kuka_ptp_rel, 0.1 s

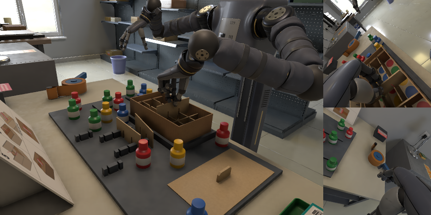R joints 56 58 -38 130 57 -98 54, 472 -246 191, 0 0 -100, 100 0 0, 96, tips 15 -12 123, 21 106 124, 4 106 125, -13 107 122, -28 104 102. L joints 48 55 -35 95 100 -83 -53, 513 266 113, 4 -5 -100, -16 99 -6, 0, tips 15 -40 124, 23 -54 125, 6 -53 125, -10 -41 62, -22 -40 56. Torso joints 632. Base. Camera 824 847 386, -38 -83 -41, -91 41 3

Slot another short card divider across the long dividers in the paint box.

L: PTP_REL {A1 -1.07, A2 -0.11, A3 -0.14, A4 -0.23, A5 -0.40, A6 0.87, A7 -0.82}
L: SET_little({little_x 0.5, little_y -0.7, little_z -1.2})
